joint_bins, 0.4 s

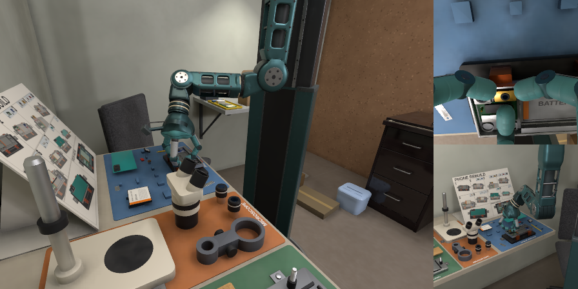R joints 57 -6 97 39 -86 98, 287 -191 839, 0 0 -100, -91 -41 0, 21, tips 0 -19 137, 16 9 137, -17 10 137. Torso joints 807. Base. Camera 769 213 1160, -80 -46 -38, -50 86 2

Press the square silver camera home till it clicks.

128 128 130 128 126 129 41 128 128 128 129 128 127 128 128 128 128 128 128 128
